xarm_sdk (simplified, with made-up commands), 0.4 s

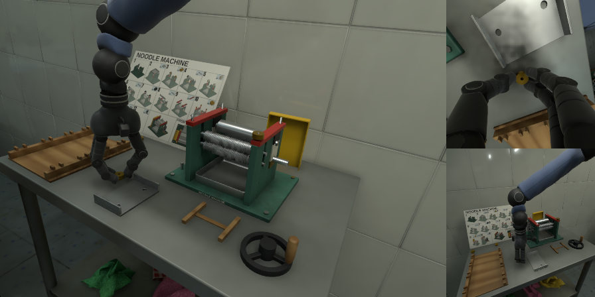R 670 -231 822, 0 0 -100, -51 86 0, 14, tips 0 -19 176, 15 17 177, -15 17 178. Camera 60 -482 1193, 91 -1 -42, 3 -100 8
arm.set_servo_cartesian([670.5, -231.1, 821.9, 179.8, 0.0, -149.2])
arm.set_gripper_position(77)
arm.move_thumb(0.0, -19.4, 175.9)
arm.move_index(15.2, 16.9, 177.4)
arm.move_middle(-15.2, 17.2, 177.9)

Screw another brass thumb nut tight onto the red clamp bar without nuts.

arm.set_servo_cartesian([670.3, -231.2, 822.0, 179.7, 0.0, -149.2])
arm.set_gripper_position(0)
arm.move_thumb(0.0, -13.3, 173.9)
arm.move_index(15.2, 12.9, 176.4)
arm.move_middle(-15.2, 12.2, 175.9)
